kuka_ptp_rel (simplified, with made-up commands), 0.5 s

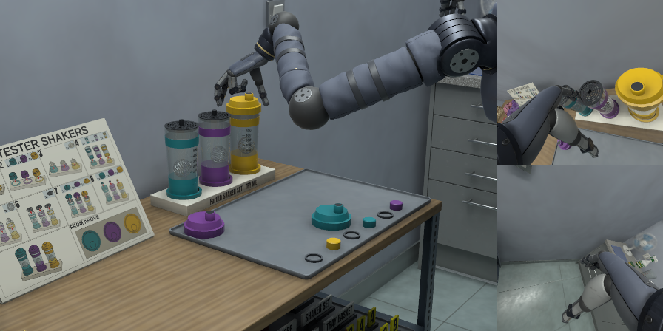R joints 100 19 -71 88 -116 98 -117, 588 -30 449, 0 0 -100, 100 0 0, 96, tips 15 -12 123, 21 106 124, 4 106 125, -13 107 122, -28 104 102. L joints 27 59 -2 96 24 -106 64, 490 590 262, 0 0 -100, -31 -95 0, 96, tips 15 12 123, 24 -105 124, 6 -106 125, -10 -40 66, -21 -39 59. Torso joints 780. Base. Camera -1438 1008 738, 93 -21 -31, -22 -98 0

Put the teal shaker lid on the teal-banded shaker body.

R: PTP_REL {A1 0.25, A2 -0.13, A3 0.10, A4 -0.06, A5 0.13, A6 0.22, A7 0.02}
L: PTP_REL {A1 -38.12, A2 -11.89, A3 37.42, A4 21.04, A5 4.81, A6 10.29, A7 -23.64}
SET_torso({t1 -1.9})
SET_base({forward 0.1, left 0.0, turn_left -0.05})
